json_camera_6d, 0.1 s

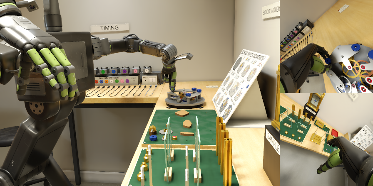R -173 -5 482, 5 98 22, 93 3 -36, 96, tips 15 -12 123, 21 106 124, 4 106 125, -13 107 122, -28 104 102. L 173 -27 1388, 6 98 20, -9 21 -97, 25, tips 15 -27 125, 24 -66 125, 6 -66 125, -10 -40 66, -21 -39 59. Base. Camera 344, -5 -98 -21
{"right": {"position": [-0.173, -0.005, 0.482], "rotation": [0.355, -0.219, 0.909, 0.933, 0.032, -0.357], "gripper": 0.096, "thumb": [0.015, -0.012, 0.123], "index": [0.021, 0.106, 0.124], "middle": [0.004, 0.106, 0.125], "ring": [-0.013, 0.107, 0.122], "little": [-0.028, 0.104, 0.102]}, "left": {"position": [0.173, -0.027, 1.388], "rotation": [0.994, -0.036, -0.101, -0.092, 0.209, -0.974], "gripper": 0.025, "thumb": [0.015, -0.027, 0.125], "index": [0.024, -0.066, 0.125], "middle": [0.006, -0.066, 0.125], "ring": [-0.010, -0.040, 0.066], "little": [-0.021, -0.039, 0.059]}, "base": [0.000, 0.000, 0.000]}

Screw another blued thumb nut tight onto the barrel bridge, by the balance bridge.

{"right": {"position": [-0.173, -0.005, 0.482], "rotation": [0.355, -0.219, 0.909, 0.934, 0.031, -0.357], "gripper": 0.096, "thumb": [0.015, -0.012, 0.123], "index": [0.021, 0.106, 0.124], "middle": [0.004, 0.106, 0.125], "ring": [-0.013, 0.107, 0.122], "little": [-0.028, 0.104, 0.102]}, "left": {"position": [0.174, -0.028, 1.387], "rotation": [0.934, -0.117, 0.337, 0.354, 0.177, -0.918], "gripper": 0.024, "thumb": [0.015, -0.027, 0.125], "index": [0.024, -0.066, 0.125], "middle": [0.006, -0.066, 0.125], "ring": [-0.010, -0.040, 0.066], "little": [-0.021, -0.039, 0.060]}, "base": [0.000, 0.000, 0.000]}
